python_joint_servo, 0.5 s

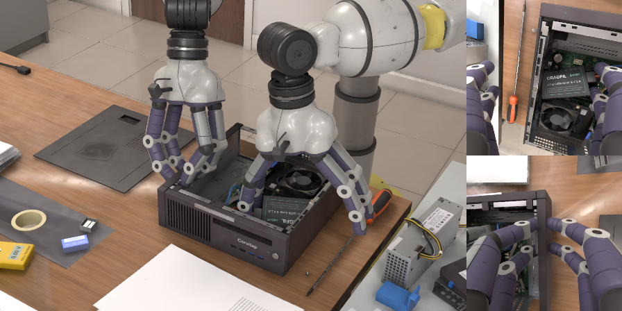R joints 79 -13 -61 28 57 -73 122, 1000 117 80, 30 22 -93, 11 -97 -19, 9, tips 28 -19 234, 29 16 232, -29 19 232, -29 -7 232. L joints 82 20 -79 49 -112 97 -47, 938 373 66, 0 21 -98, 26 -94 -20, 202, tips 29 116 234, 29 -115 234, -29 -116 235, -29 117 234. Torso joints 590. Camera 1924 924 930, -67 -50 -55, -61 79 2
right.servo_j([1.371, -0.220, -1.057, 0.493, 0.987, -1.270, 2.133])
right.gripper.move(0.009)
right.move_thumb(0.028, -0.019, 0.234)
right.move_index(0.029, 0.016, 0.232)
right.move_middle(-0.029, 0.019, 0.232)
right.move_ring(-0.029, -0.007, 0.232)
left.servo_j([1.426, 0.351, -1.378, 0.864, -1.951, 1.687, -0.820])
left.gripper.move(0.202)
left.move_thumb(0.029, 0.116, 0.234)
left.move_index(0.029, -0.115, 0.234)
left.move_middle(-0.029, -0.116, 0.235)
left.move_ring(-0.029, 0.117, 0.234)
torso.move(0.590)

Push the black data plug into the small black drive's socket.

right.servo_j([1.362, -0.208, -1.052, 0.509, 0.988, -1.258, 2.139])
right.gripper.move(0.000)
right.move_thumb(0.029, 0.012, 0.218)
right.move_index(0.030, -0.021, 0.212)
right.move_middle(-0.028, -0.016, 0.215)
right.move_ring(-0.028, 0.026, 0.214)
left.servo_j([1.435, 0.321, -1.404, 0.828, -1.969, 1.707, -0.840])
left.gripper.move(0.201)
left.move_thumb(0.030, 0.116, 0.235)
left.move_index(0.029, -0.115, 0.235)
left.move_ring(-0.029, 0.107, 0.237)
